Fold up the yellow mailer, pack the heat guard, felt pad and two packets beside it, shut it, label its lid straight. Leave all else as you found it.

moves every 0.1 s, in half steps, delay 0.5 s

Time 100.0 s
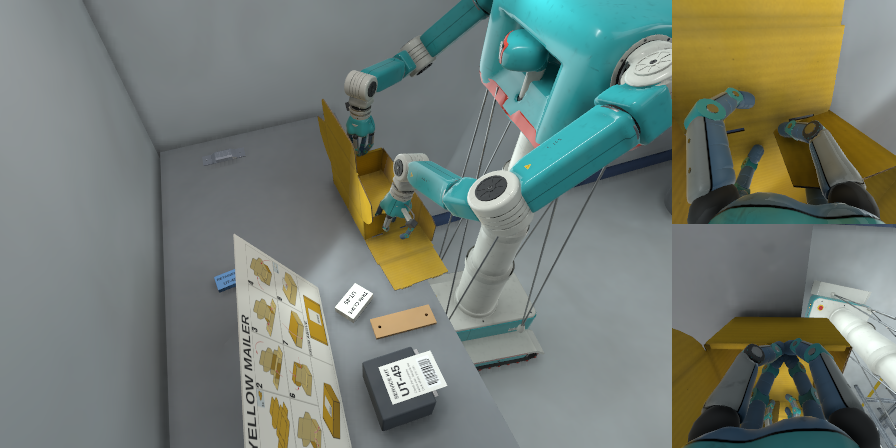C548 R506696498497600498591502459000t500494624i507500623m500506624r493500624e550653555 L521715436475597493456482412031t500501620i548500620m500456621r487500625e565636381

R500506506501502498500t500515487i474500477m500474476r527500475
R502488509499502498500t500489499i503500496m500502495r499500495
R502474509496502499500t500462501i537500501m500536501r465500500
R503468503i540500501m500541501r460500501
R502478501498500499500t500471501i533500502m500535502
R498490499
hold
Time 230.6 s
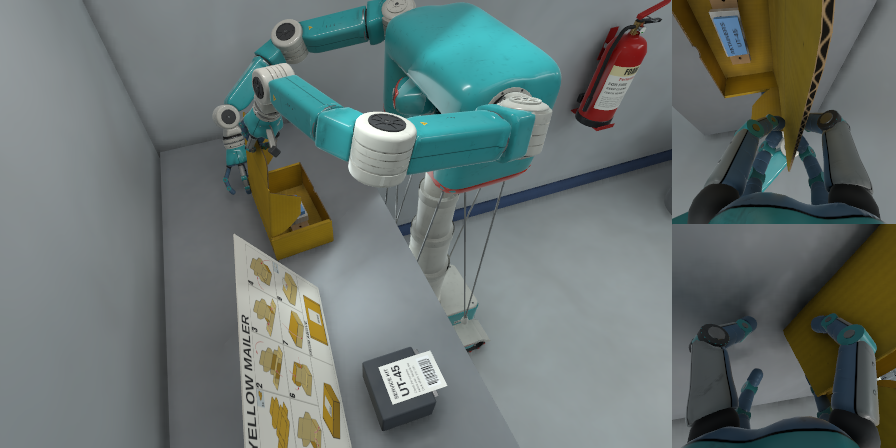C548 R419712479518588456526453416079t500454623i546500623m500547623r454500623e457633547 L443647448463588531455512412017t500519623i507500624m500489623r477500623e511599377

Lt500485492i476500482m500523482r522500489
L501498502499500502500t500491495i482500487m500518487r511500494
L507500504494502515500t500494497i484500489m500516490r507500497
L511502505488502528500t500495497r506500497
L515502504484500535500
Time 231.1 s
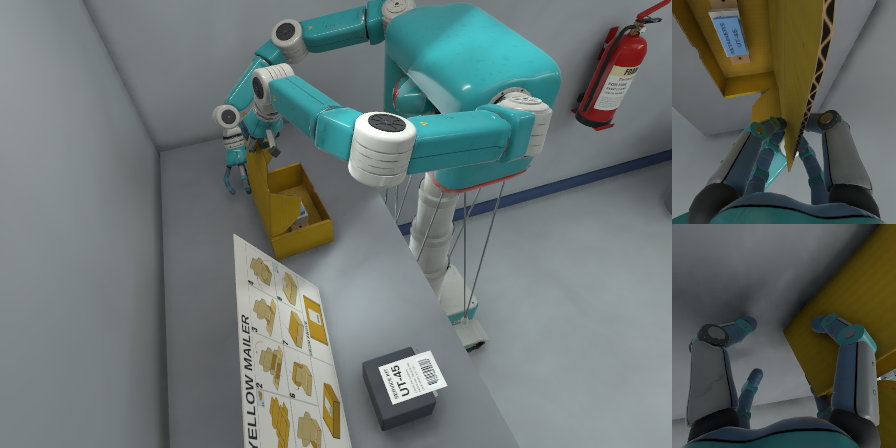C548 R419712479518588456526453416079t500454623i546500623m500547623r454500623e457633547 L443647448463588531455512412013t500518623i505500624m500492625r479500623e511599377

L515502506483500537500t500493496i481500487m500518488r509500495
L515504506486500535500t500491495i479500485m500520486r512500493
L513506504486500535500t500490494i477500483m500522484r515500491
L513508504483500537500
L513508506483500537500r515500492
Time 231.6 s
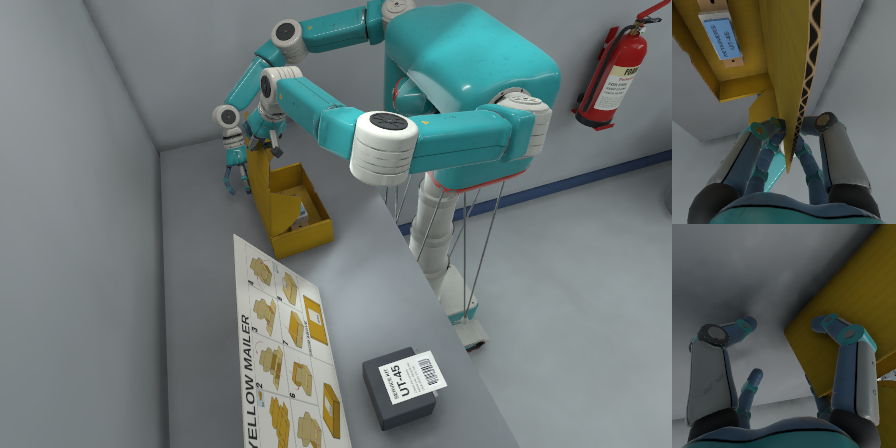C548 R419712479518588456526453416079t500454623i546500623m500547623r454500623e457633547 L444647448454585527453503412007t500513621i504500623m500493623r486500620e512597376

L513510506485500537500
L511512505485502537500m500521485
L511512505483502537500
L509512505483500537500
L509514505483500539500e481532524
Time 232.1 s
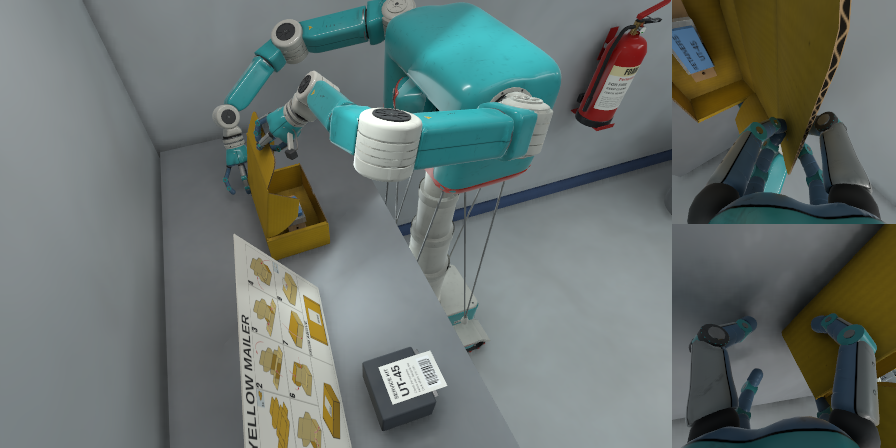C548 R419712479518588456526453416079t500454623i546500623m500546623r454500623e457633547 L446649449429568516457476413007t500514621i504500623m500493623r485500621e513596376

Rm500501500 L507514504483500539500e481530530
L505518504483500537500
L504522501484500535500
L502526501487500530500i476500482r513501493
L499530502492500521500t500490495i477500483
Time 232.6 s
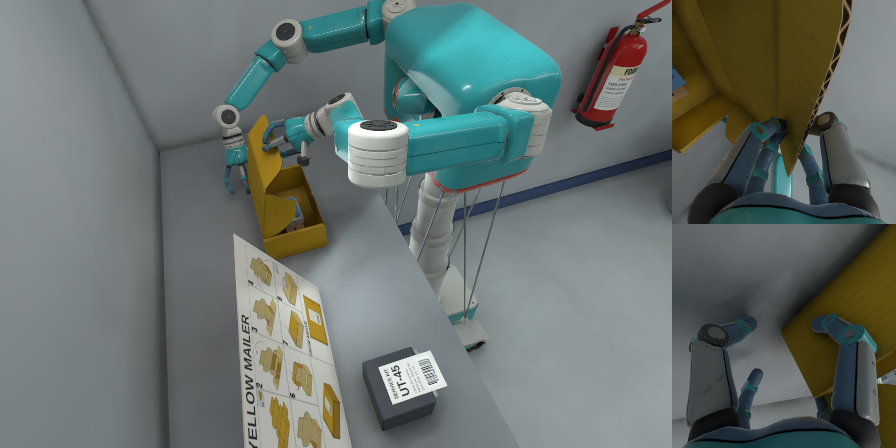C548 R419712480518588457525453416079t500454623i546500623m500546623r454500623e457633547 L449652450410543509469452418007t500514621i504500623m500494623r485500621e509603379

L494532500495500511500
Rm500502500 L490530497
L492522498
L496514499t500491495r510501495
Lr509501495
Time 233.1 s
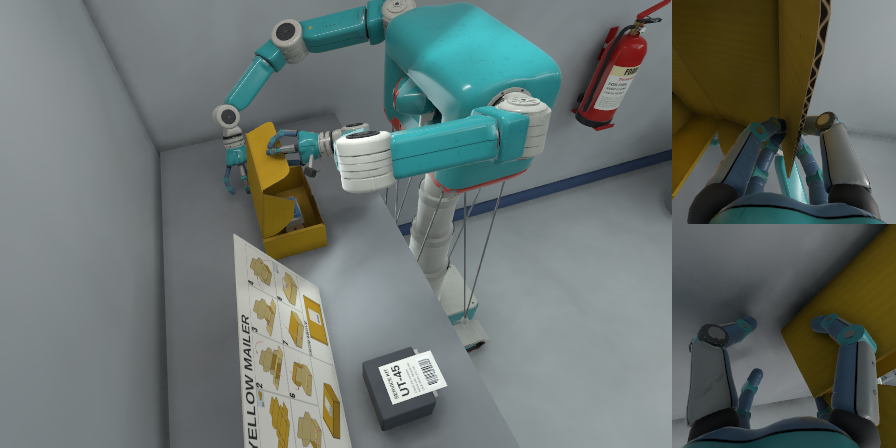C548 R419712480518588457525453415079t500454623i546500623m500546623r454500623e457633547 L450657450401514505487435425006t500513621i504500623m500493623r486500620e505612385

Lr509501495
Lr508501495
Lr508502496
L499506502t500493496i482500488m500517489r506501497
R502498501500502500500 L503510505502502492500t500498499i493500497m500506497r502500499
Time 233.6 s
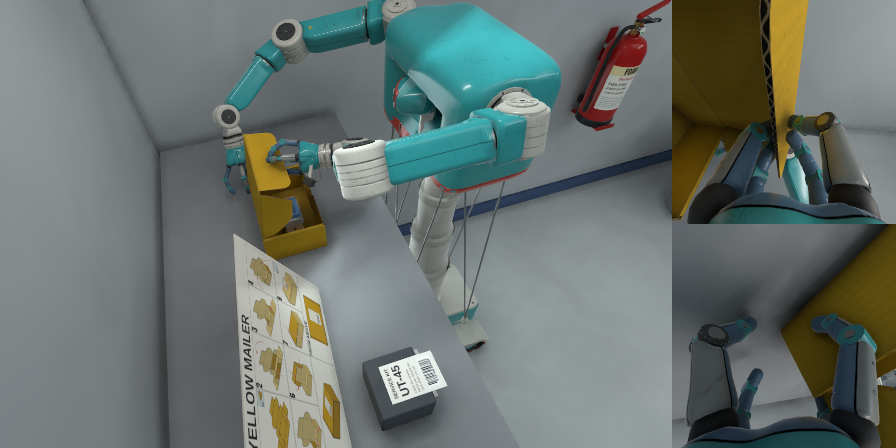C548 R419712480518588457525453415079t500454623i546500623m500546623r454500623e457633547 L448662450400508505491433426006t500513621i504500623m500493623r488500619e504617387

R502498501500504500500i500500501 L506516510503504488500t500501500i501500500m500499500r499500500
R499498502500506500500m500502499 L506518514503506488500t500502500i502500499m500498499r498500500
R499498502499506502500m500502499 L506518514503506488500t500501499i503500499m500498499r496500500
R500500500499506502500m500501500 L506518514504506487500t500500498i504500499m500497499r495500500
R500500500500506500500m500499500 L507518512504506487500t500509499i519500500m500482500r485500503
R500500500500506500500 L507518512503506488500t500518499i528500500m500470499r476500504e499500504
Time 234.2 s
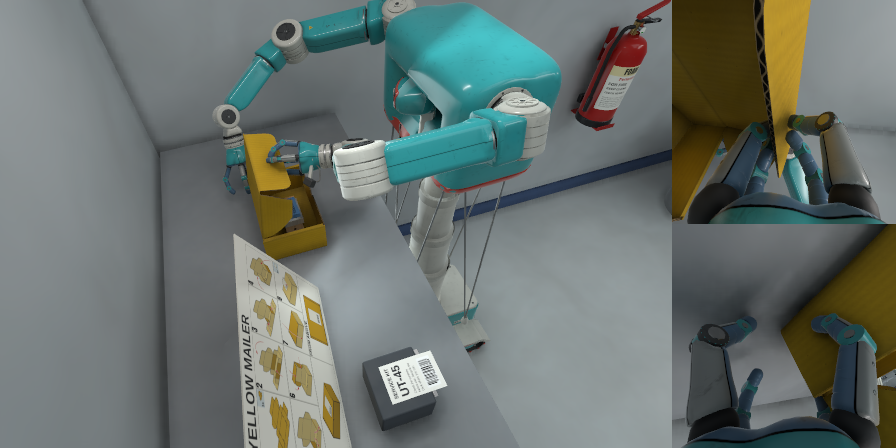C548 R419712480518588457525453415079t500454623i546500623m500546623r454500623e457632547 L448663450401509505490433426008t500514621i505500624m500493623r489500619e504618387

R499500502 L505516512504502487500t500527498i533500500m500464498r470500503
Ri500500499 L504506509505494476500t500526498i525500500m500476500
R499498502500502500500 L502496507508484465500t500520497m500489500r488500500
L502486507515476454500t500511498r497500500
L501482511523474448500t500504500
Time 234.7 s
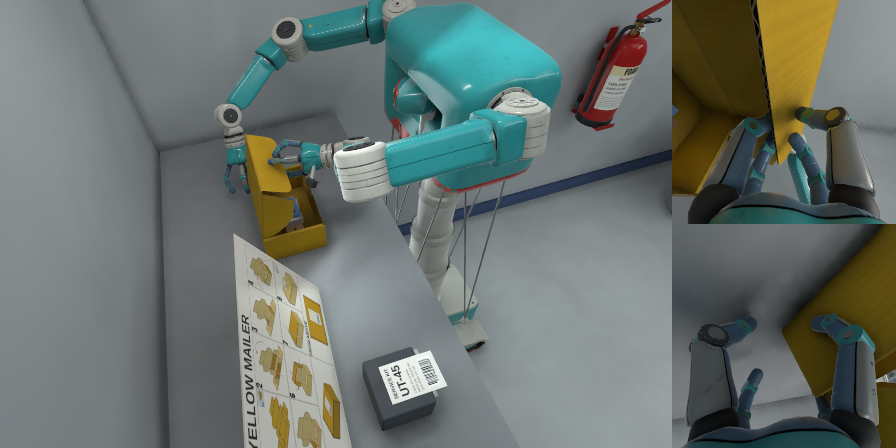C548 R419712480516588456521453414081t500454623i547500624m500548623r454500623e457632548 L450667454402517510481436425028t500527623i512500623m500485623r482500620e505619387

L501480511531474451500t500498501
L500480508536474454500t500495502i501500500
L496480505543476458500t500492502
L495478505548474464500t500491502
L493480504549472466500t500490502e508508479
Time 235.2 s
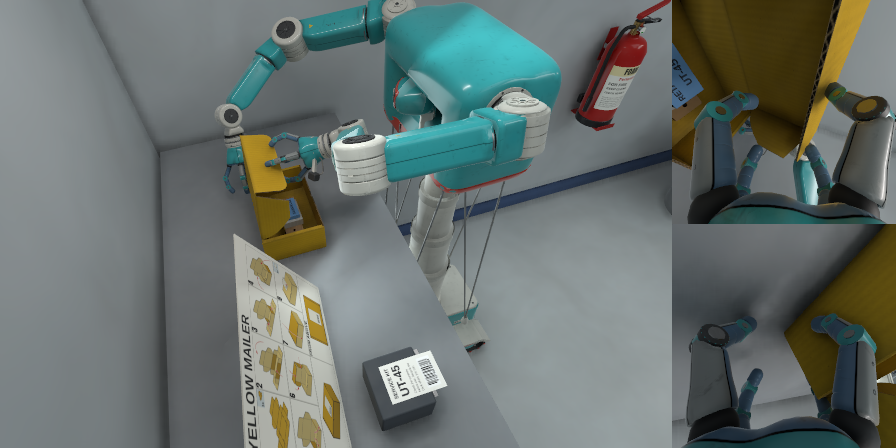C548 R419712480515588455519453414080t500454623i546500623m500547623r454500623e457632549 L451668456408540504474447419095t500562620i545500623m500454623r454500623e504615389

Re500498500 L491482504549470468500t500489502e503514482
L487484501544464471500t500490502
L482486497541458474500t500492501
L483492495539456474500
L481490495538454476500
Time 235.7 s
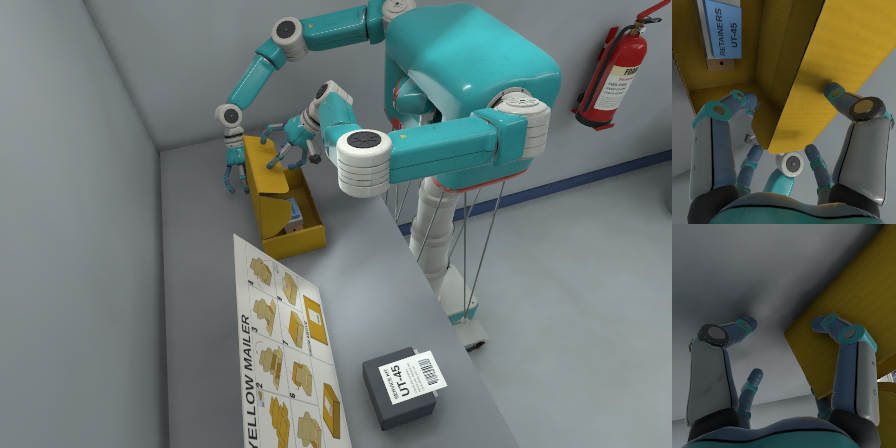C548 R419712480515588456519453414080t500454623i546500623m500547623r454500623e457632549 L451663458431572504481488403092t500559622i546500623m500454623r454500623e505614386

L481494493534452476500t500499500
L484496491532450474500t500501500
L484500489528448475500t500503500
L484502485524446474500t500504500
L485508485516446473500t500505500
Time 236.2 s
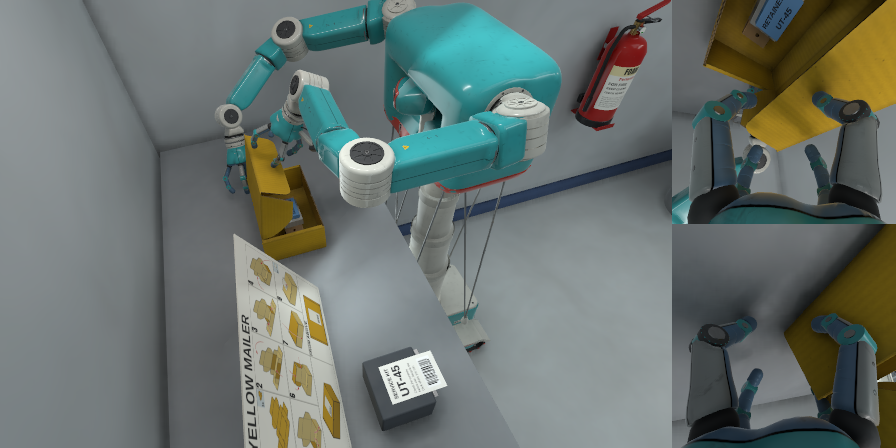C548 R419712480515588456519453414080t500454623i546500623m500547623r454500623e457632549 L448659458448584515518527406080t500547624i546500623m500454623r454500623e505618385

L487514486504446472500t500505500
L491520493488458468500t500506500
L498524501477474464500
L509528511480492469500t500499500
L518528516490502478500t500492500i490500499m500510500r510500499
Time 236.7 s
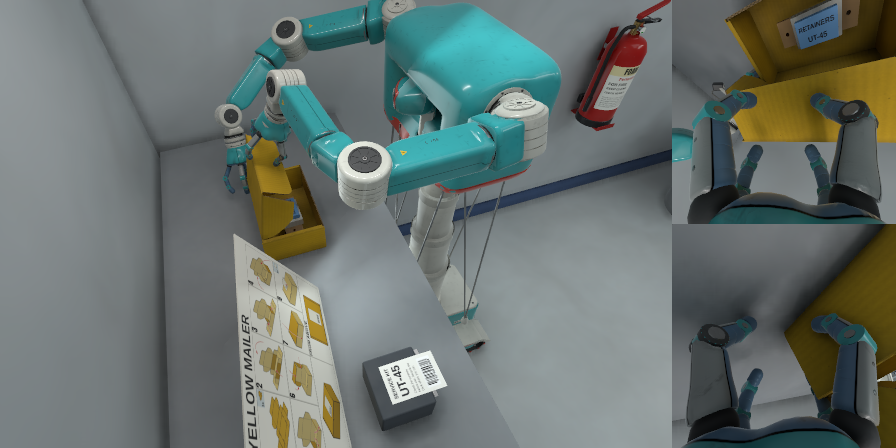C548 R419712480515588455519453414080t500454623i546500623m500547623r454500623e457632549 L444658456462591518565540435079t500546623i546500623m500454623r454500623e504621387

L515520513495504488500t500485499i481500497m500519498r520500497
L509510507497502495500t500483498i475500495m500525495r526500495
Lt500503500i505500500m500493500r495500500
Li512500501m500485501r486500501
L501502498t500510501i516500502m500481502r482500502
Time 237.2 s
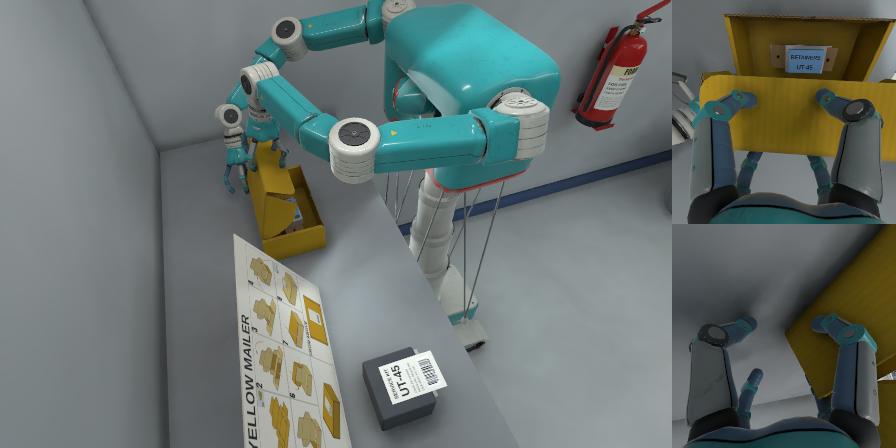C548 R418712480515588455519453414080t500454623i546500623m500547623r454500623e457632549 L444664455487599500590511457084t500551623i546500623m500454623r453500623e501619403

Li511500501m500493500r487500500
Li507500500m500499500r495500500
Li503500500m500502500r502500500
L506506502497500503500i497500500m500502500r505500500
L515518506495502509500i495500500
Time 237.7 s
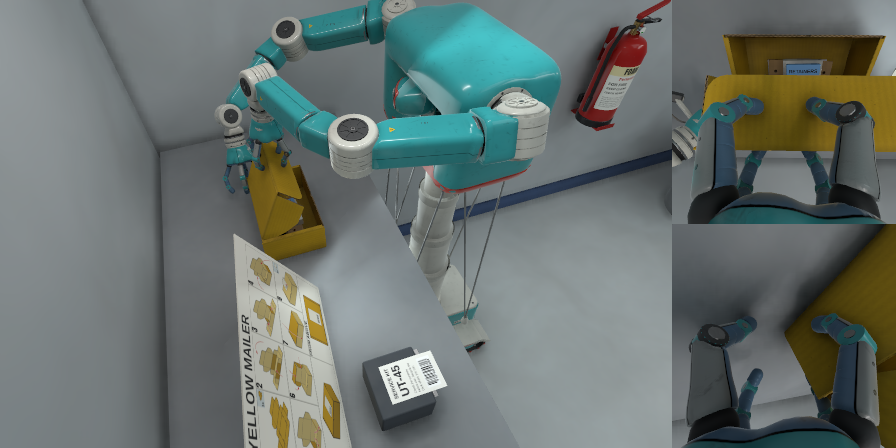C548 R419712480515588456519453414080t500454623i546500623m500547623r454500623e457632549 L446667457494600499589505455070t500542623i541500622m500459623r459500623e500620407

L521526508496502515500i495500500
L523528507495502517500i495500500e503514474
L523530507495500517500i495500500r502500500e502510480
L523530507495500517500i495500500
L523530507495500517500t500499500i494500500m500502500
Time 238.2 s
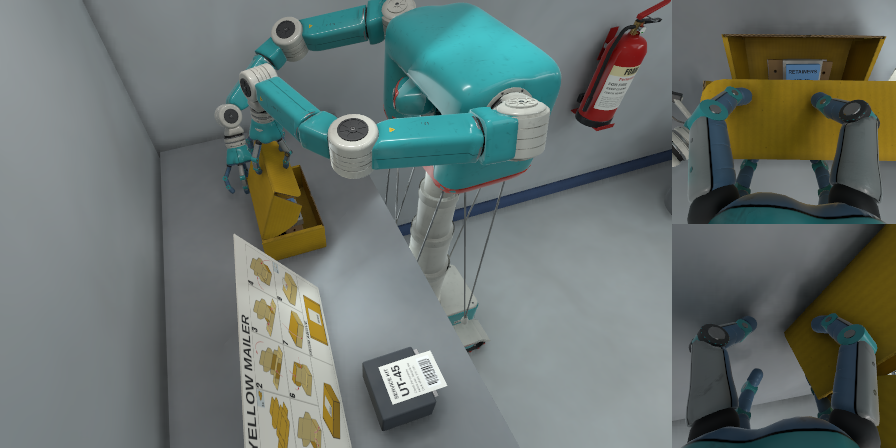C548 R419712480515588456519453414080t500454623i546500623m500547623r454500623e457632549 L446667457494600498589505455081t500546623i552500623m500452623r451500623e500620407

L523532507495500519500r503500500
L521532506494500521500t500498500i494500500
L519530505494500521500
L515526504495500517500
L508516500i495500500m500503501
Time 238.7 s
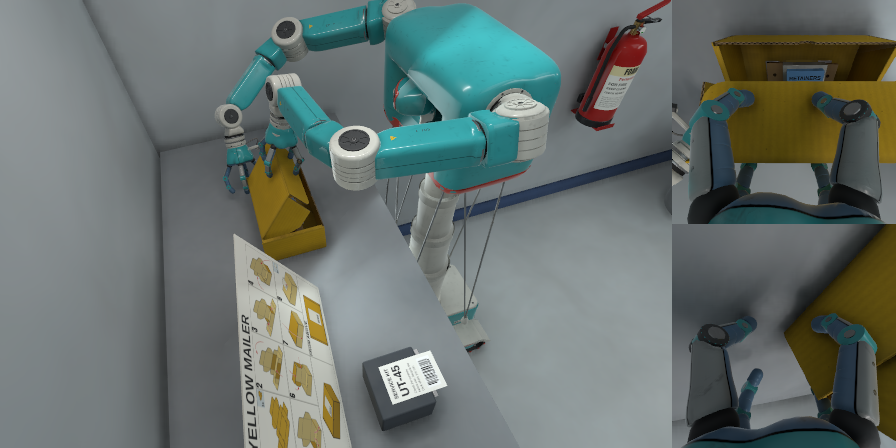C548 R419712480515588456519453414080t500454623i546500623m500547623r454500623e457632549 L452674459480598493587515454081t500547623i549500623m500453623r452500623e501623401

L502506499499500504500r503500501
hold
Rm500499501 Lm500503500
Lr503500500
hold
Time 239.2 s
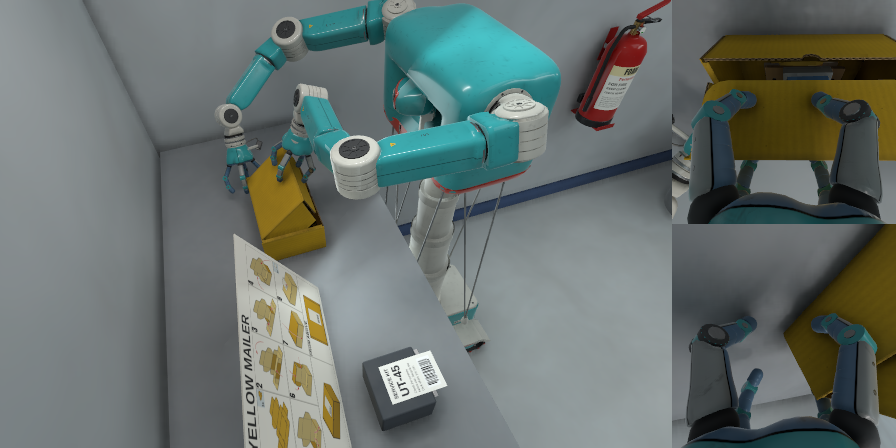C548 R419712480515588455519453414080t500454623i546500623m500547623r454500623e457632549 L457681461463592489584528453081t500547623i547500623m500453623r453500623e502627399

L501508498497500503500r504500500
R501496498 L505522497495500509500
R501494498499502502500 L507532498496500513500m500503500
L506534500497498512500t500498500
L510528501499498504500
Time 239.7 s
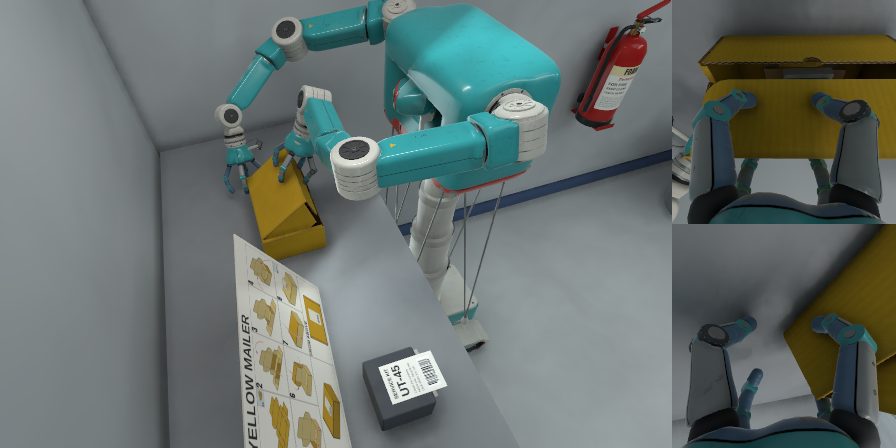C548 R419712480515588455519453414079t500454623i546500623m500547623r454500623e457632549 L457682461462592488583529452080t500547623i546500623m500453623r453500623e502627399

Rm500501499 L516514502502500492500
L521504506508500479500r502500500
L527496508510500472500t500499499
L529498508511500468500t500501500i501500500
L528504510512500466500i503500500
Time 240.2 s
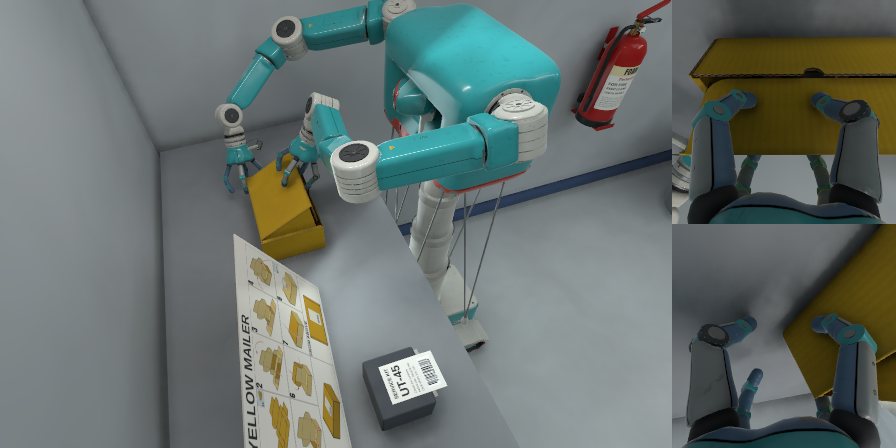C548 R418712480514588455519453414078t500454623i546500623m500545624r454500623e457631549 L458687461455588485581533452079t500547623i546500623m500454623r454500623e502630400

L524514509512500466500m500502499
L523522508511500470500m500501499
L517526505509500476500
L510526503505500483500i501500500m500498500r502500499
L504522501503500488500
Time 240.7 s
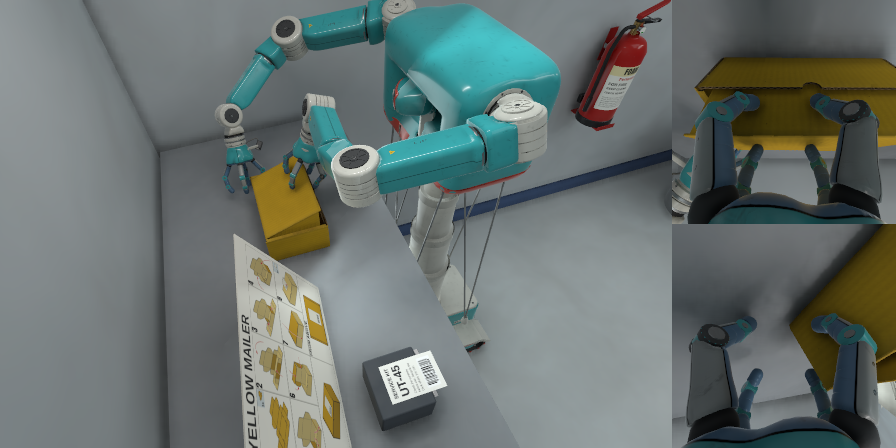C548 R419712480514588455519453414079t500454623i546500623m500546623r454500623e457631549 L464689463472596491586521454077t500545623i543500623m500455623r454500623e502633399

L502512501
L502504501502500499500r501500500
Lm500498501
Lr500500501
Lm500498501
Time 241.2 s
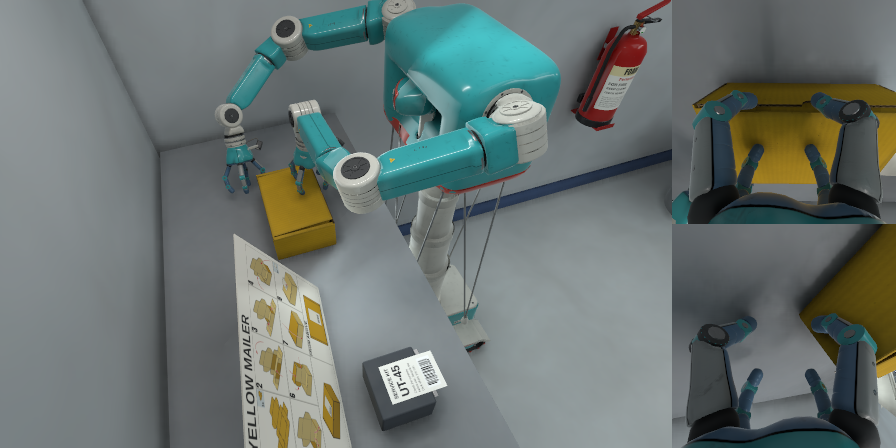C548 R418712480514588455519453414079t500454623i546500623m500546623r454500623e457631549 L469695464497600499589502455077t500546623i545500623m500456622r454500623e503638401

Lr499500501
R502494501e503508503 L502498501m500497501e501496502
R502484501e507518510 L502486501e503496503
R501468502e512518516 L502470501e507492504
R503454503e513508514 L502454501m500500499r499500500e507482504
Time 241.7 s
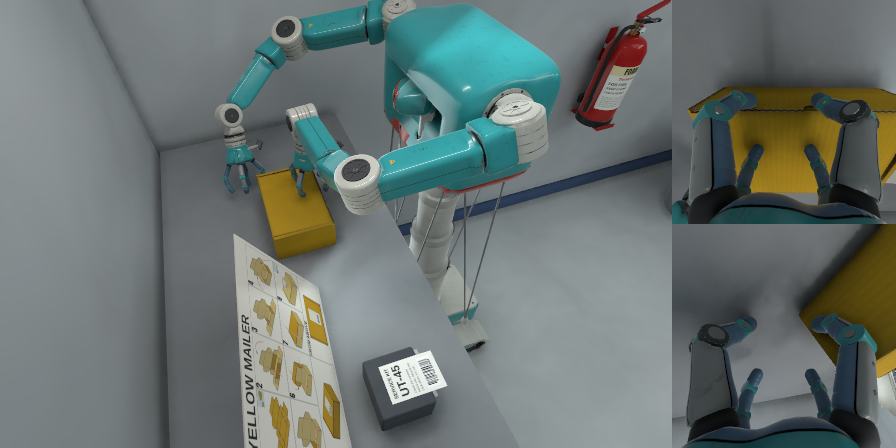C548 R418712480514588455519453414079t500454623i546500623m500546623r454500623e457631549 L469697464499600500589501455078t500546623i546500623m500455623r455500622e504639401

R502442501500500500500e512496510 L502442501m500501499e505472504
R502444501e510492507 L502444501e503470505
R501448502e509488505 L500448500e503472505
R502456501e508484500 L502456501e505472505
R504456501e509484498 L502454501e505470505
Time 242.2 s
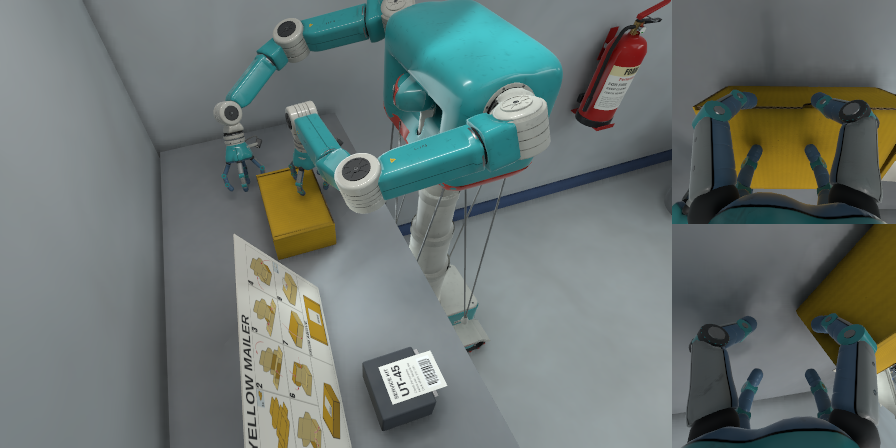C548 R418708480514588455519453414079t500454623i546500623m500546623r454500623e458634552 L469694464500600500589500455080t500546623i546500623m500452624r454500623e505638401

R504456501e509482496 L502454501e505470505
R502456501e510484494 L502456501e505472505
R502462501e511488491 L502464501e507478506
R502478501e513498489 L502476501e509490507
R502490501e509508492 Le507500506
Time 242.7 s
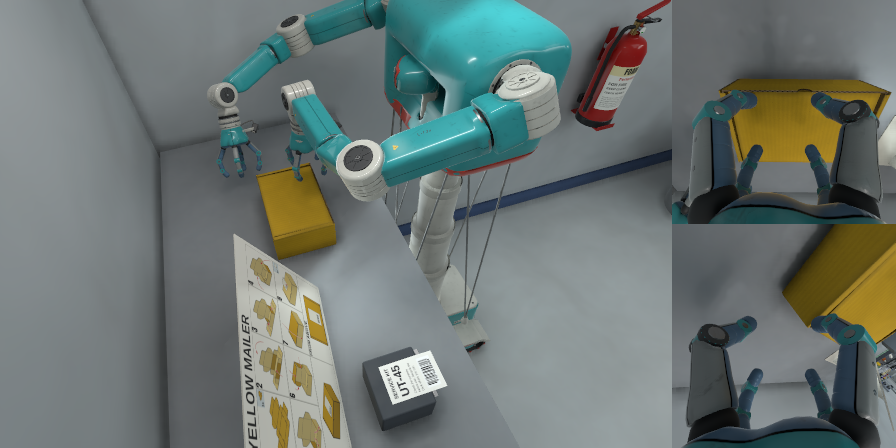C548 R418695480514588455519453414079t500454623i546500623m500546623r454500623e461631553 L469680464500600500589500455079t500546623i546500623m500453623r454500623e506630402

hold
hold
hold
hold
L524504465493528504500t500493500i492500500m500508500r507500500
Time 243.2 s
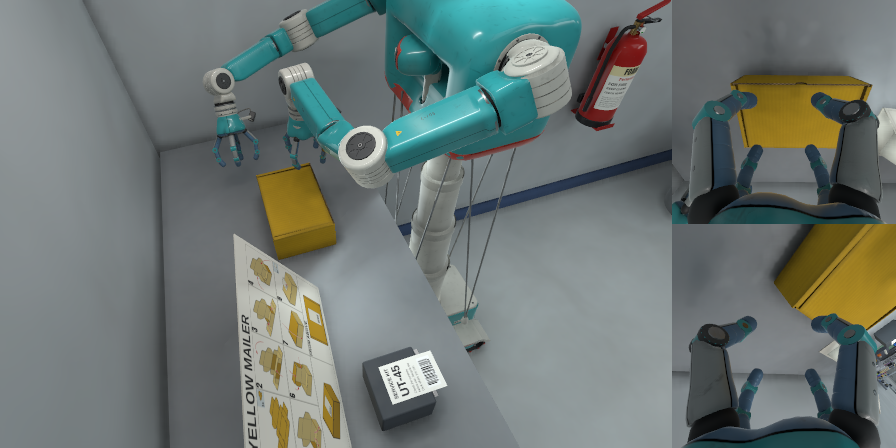C548 R418685480514588455519453414079t500454623i546500623m500546623r454500623e464627552 L469671464500600500589500455079t500546623i546500623m500453623r454500623e508624403

L545512430485558510500t500488500i488500500m500512500r512500500
L556518412484568512500t500488500i488500500m500512500r512500500
L556516414484568512500t500488500i488500500m500512500r512500500
L555516416482570512500t500488500i488500500m500512500r512500500
L553516417482568512500t500496499i494500499m500506499r506500499
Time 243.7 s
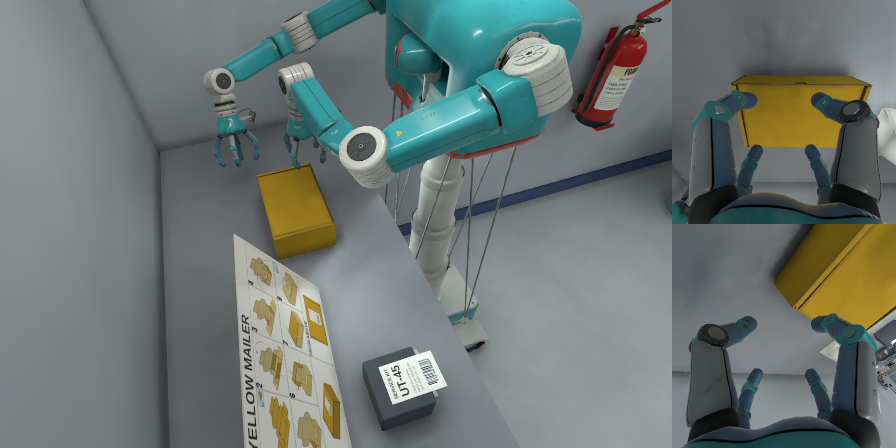C548 R418685480514588455519453414079t500454623i546500623m500546623r454500623e465628552 L469671464500600500589500455079t500546623i546500623m500453623r454500623e508625404

L553516415482568512500t500484494i477500491m500522491r523500491
L556516414480566511500t500498499i497500499m500503499r504500499
L556518412476566510500t500487495i483500493m500517493r517500493
L556518412473564509500t500505503i507500504m500494504r494500504
L557518410468562510500t500495498i491500497m500508497r509500497
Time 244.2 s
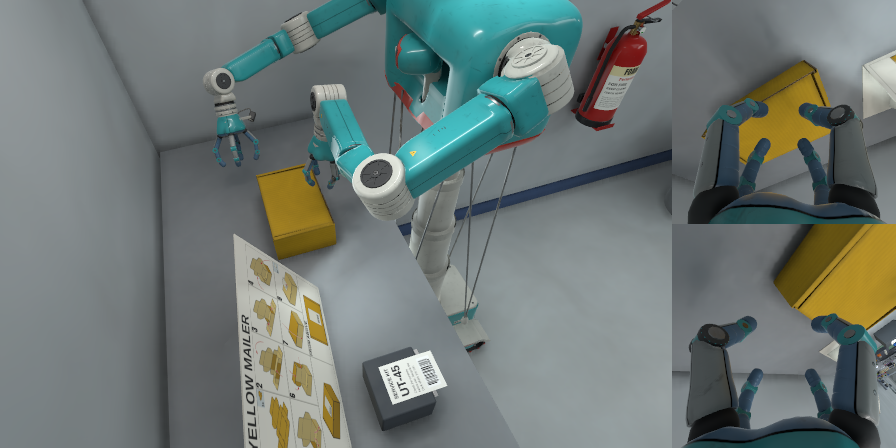C548 R418685480514588455519453414079t500454623i546500623m500546623r454500623e465628552 L482675443486598490548498412046t500529623i530500623m500470623r469500623e514624381

L557518408464558510500t500507503i510500504m500491504r491500504
L558518406459558511500m500493503
L557518408455556512500e559474452
L557518410455552512500e561478459
L557518408455552512500e569478461
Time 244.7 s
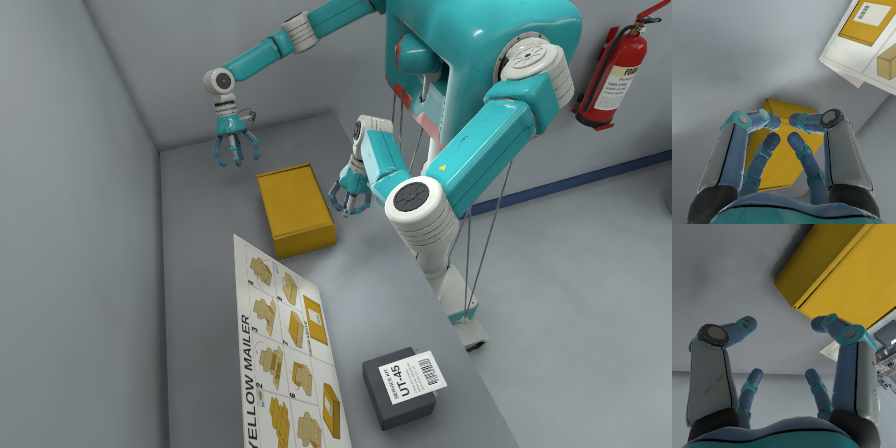C548 R418685480514588455519453414079t500454623i546500623m500546623r454500623e465628552 L495681419467593485489480403018t500517620i514500619m500485619r485500619e528617358

L557518408455552512500e577478464
L558520406454552514500e591482466
L558520406452548514500e613490468
L558518406451546513500e623494477
L558518406448540514500e614498487
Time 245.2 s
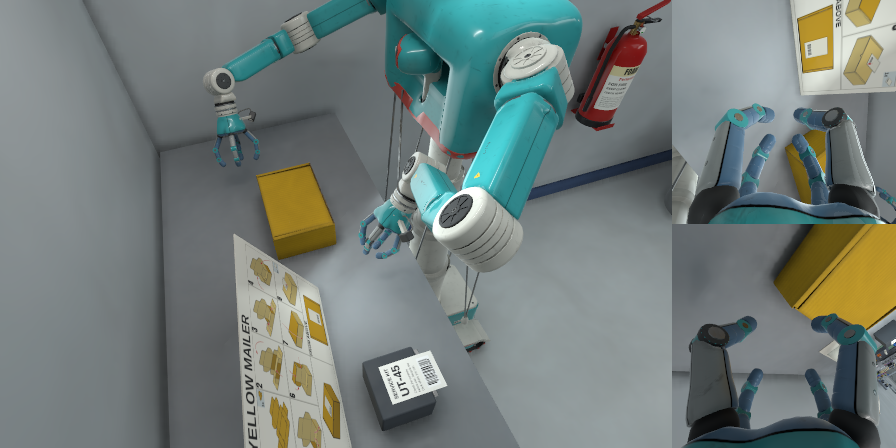C548 R418685480514588455519453414079t500454623i546500623m500546623r454500623e465628552 L510686394447581474448444435033t500523623i523500623m500477623r477500623e545610344

L558520406448534514500e597504496
L558520404446530516500e572516504
L558520406444526515500
L554518411448524516500
L548516420454522514500
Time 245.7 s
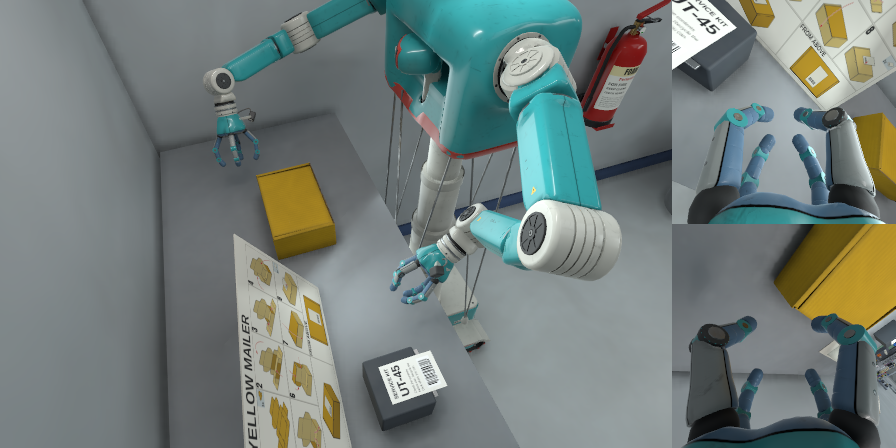C548 R418685480514588455519453414079t500454623i546500623m500546623r454500623e465628552 L525691368426561471438422493034t500524623i524500623m500477623r477500623e572605335

L532510447468514510500
L515504477484506506500
L504498493
hold
hold
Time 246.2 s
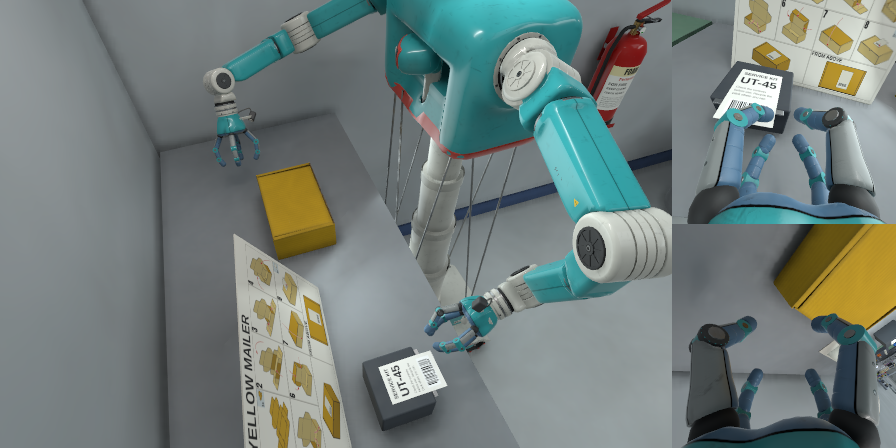C548 R418685480514588455519453414079t500454623i546500623m500546623r454500623e465628552 L540697343411535469454425548034t500524623i524500623m500476623r477500623e588609335

hold
hold
hold
L500500500
hold
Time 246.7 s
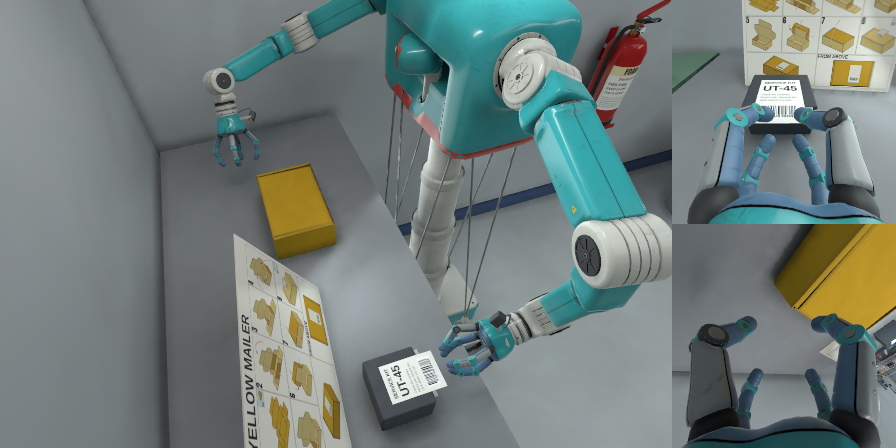C548 R418685480514588455519453414079t500454623i546500623m500546623r454500623e465628552 L544698335408526471461432562034t500524623i524500623m500476623r477500623e590613336

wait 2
L492502491t500496500i496500500m500505500r504500500
L485508481
L480508484t500496500i496500500m500505500r504500500
L478504490t500496500i495500500m500505500r505500500
L479502492t500496500m500505500
L481502493t500496500i495500500m500505500r505500500
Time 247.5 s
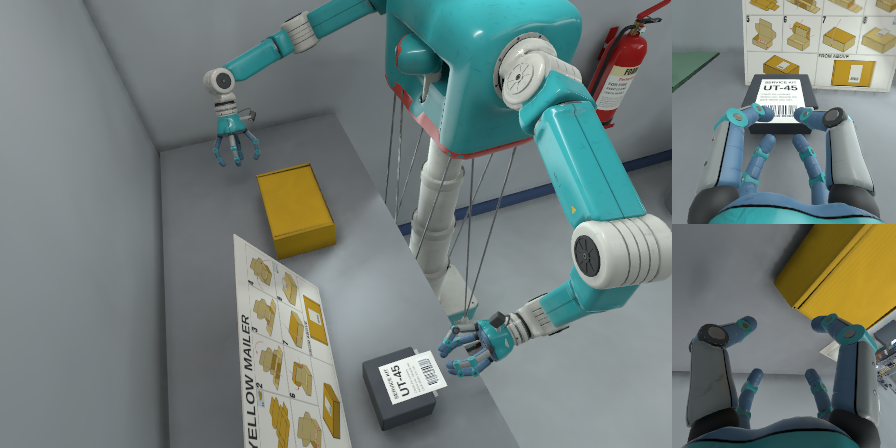C548 R418685480514588455519453414079t500454623i546500623m500546623r454500623e465628552 L544698335408526471461432562034t500524623i524500623m500476623r477500623e589613336

L488500497t500496500i495500500m500505500r505500500e485502500
Lt500496500i495500500m500505500r505500500
L501496502t500496500i495500500m500505500r505500500
L504494501t500496500i495500500m500506500r505500500
Lt500495500i495500500m500506500r505500500
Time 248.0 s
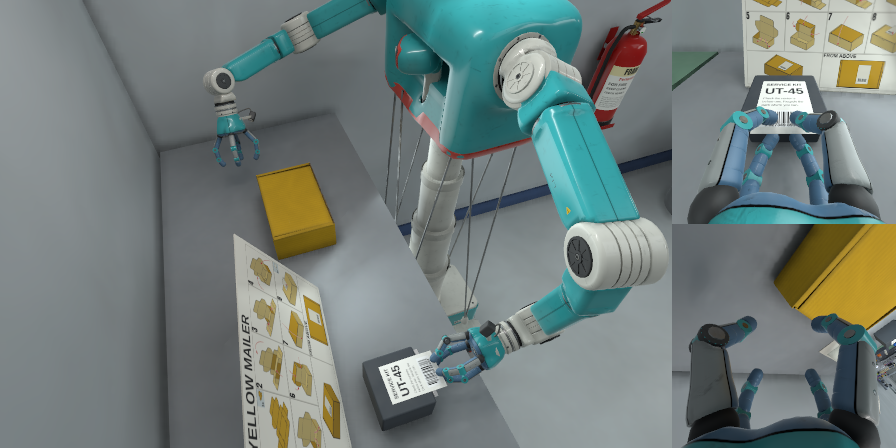C548 R418685480514588455519453414079t500454623i546500623m500546623r454500623e465628552 L539700332408526471461432562021t500517623i518500623m500483623r483500623e587615336

L502496501t500495500i495500500m500506500r506500500
Lt500495500i494500500m500506499r506500500
L502496501t500499499i497500498m500504497r503500498
Lt500494496i490500494m500512493r510500494
Lt500489493i484500489m500519488r517500489
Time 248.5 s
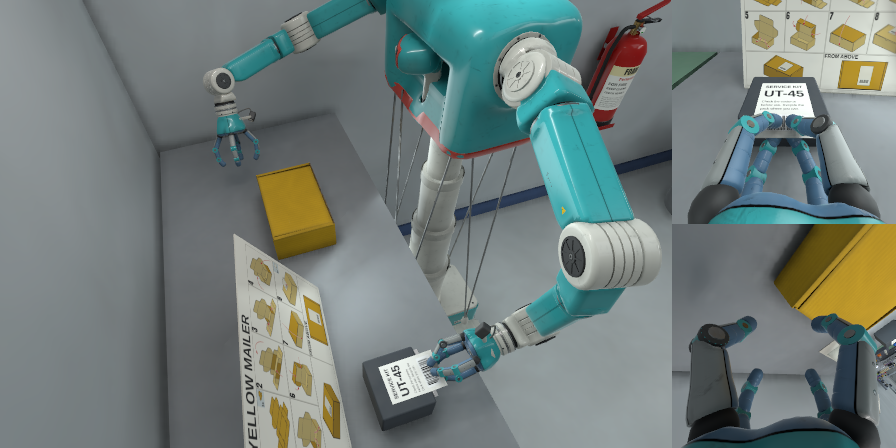C548 R418685480514588455519453414079t500454623i546500623m500546623r454500623e465628552 L537700331408526471461432562008t500511623i511500623m500490624r489500623e586615336

Lt500487492i481500487m500522485r520500486
hold
R504498501502496501500t500504500i496500500m500496500r504500500 L501494502
R517498499506482508500t500510500i495500500m500495500r505500500 L501484502
R531498492512466518500t500505500i495500500m500495500r505500500 L500472500
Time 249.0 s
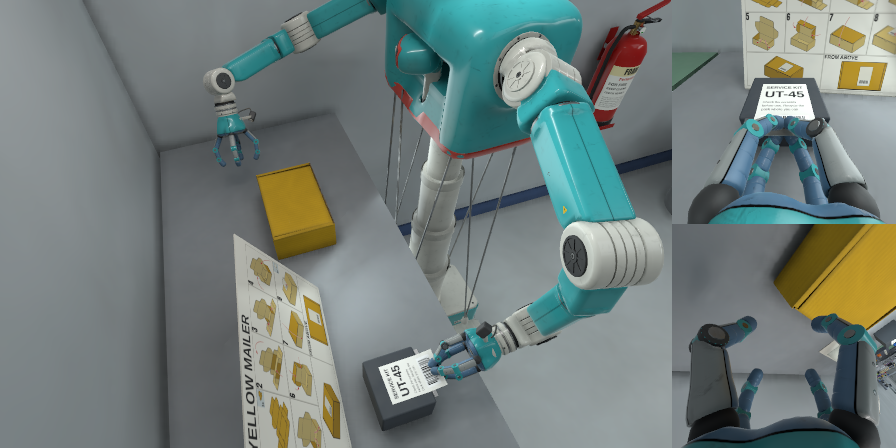C548 R418685480514588455519453414079t500454623i546500623m500546623r454500623e465628552 L537700331408526471461432562002t500508623i508500624m500493624r492500624e586614336

R536498491516458525500t500505499i495500500m500495500r505500500 L500468500
R538498492516456525500i495500500m500495500r505500500 L500466500
R538498492516456523500t500503500i495500500m500495500r505500500 L498466499
R536500491516456523500t500504499i494500499m500494499r506500499 L498466499500502500500
R536500491516458523500t500501500i498500500m500498500r502500500 L498462501
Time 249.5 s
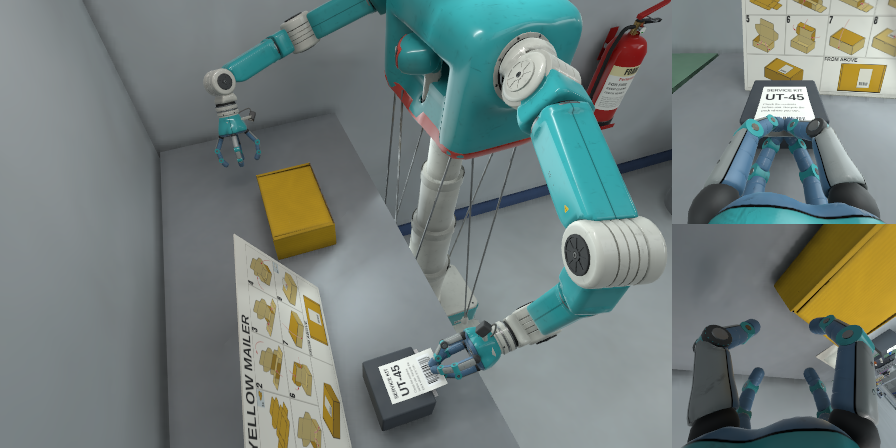C548 R421685480514590459528457414070t500460623i543500623m500543623r457500623e465628551 L537698331408526471461432562000t500507622i507500623m500494623r494500623e586613336

R538500492514458523500 L494458507
R536498491515458521500t500499501 L488460521
R533500495513462518500 L481464538
R522500496509476513500 L470472560
R511498499504490507500 L463480579e480512498
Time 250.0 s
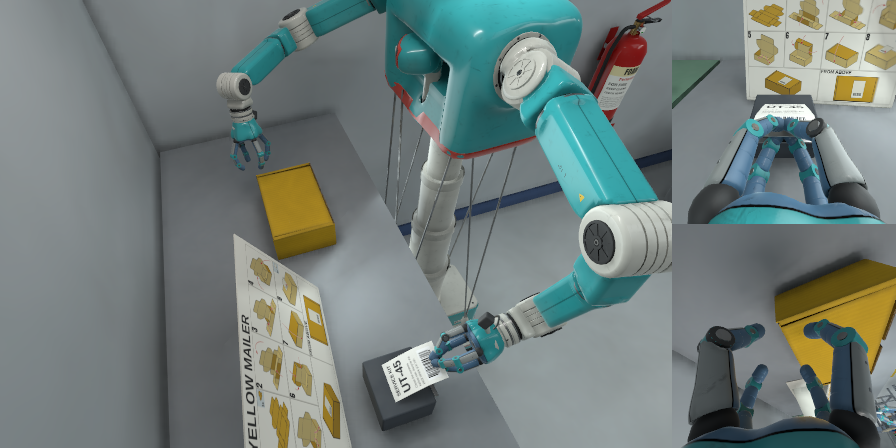C548 R430686478506597478569480430058t500465622i536500622m500536622r464500623e464626551 L536690331408526471461432562000t500507622i507500623m500494623r494500623e589605335

R504496499501496502500 L457482592e471524498
L456482596e461532499
R500498500 L458484598
L456484598
L454486597
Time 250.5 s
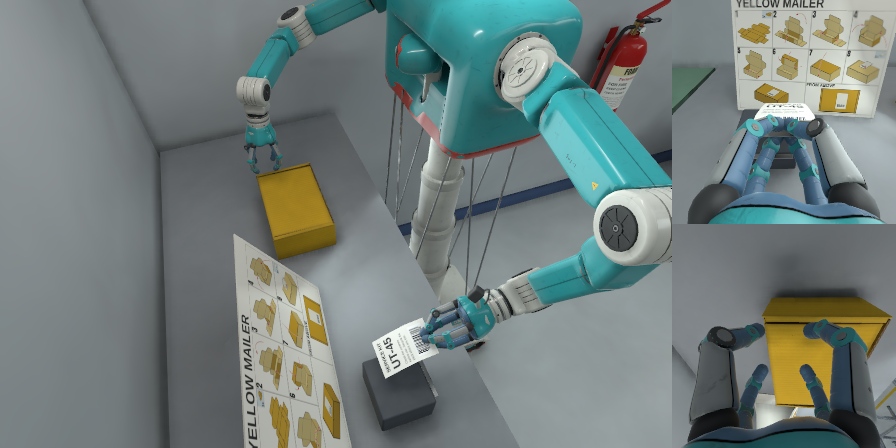C548 R437687476495599489588499453059t500464623i536500623m500536623r464500623e463624550 L531681341408526471461432562000t500507622i507500622m500494623r494500623e591598334

L452486596
L449486598e426568525
L448486595i483500489m500521485
L448488593
L448488593
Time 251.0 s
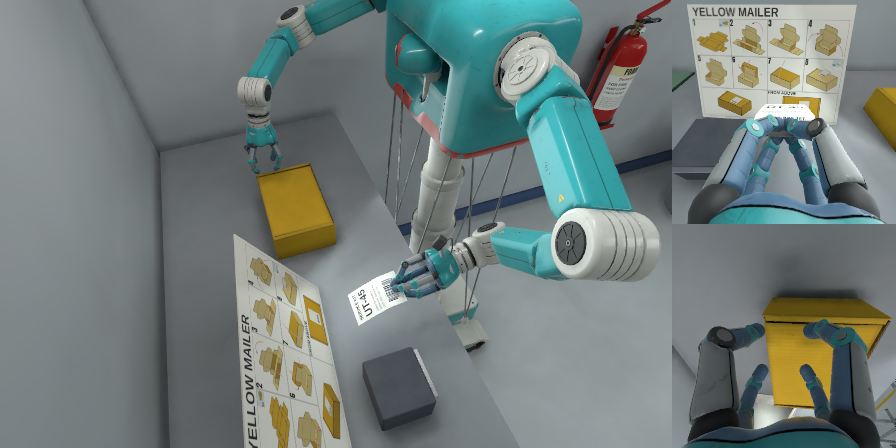C548 R437687476495599489589500454059t500464623i536500623m500536623r464500623e463624550 L519677367408526471461432562000t500507622i507500622m500494623r494500623e580608335

L448488595
L447486597
L447486597e461572570
L448488593e477572574
L449492592e475568580
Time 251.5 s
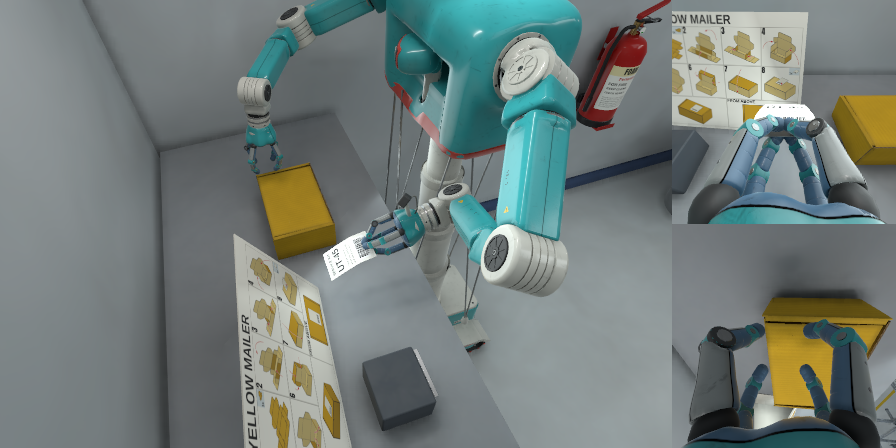C548 R437687476495599489589500454059t500464623i536500623m500536623r464500623e463624550 L505675393408526471461432562000t500507622i507500623m500494623r494500623e562626342

L447498593e470558585
L443506592e463542587
L441512589
L442516587
L442518585
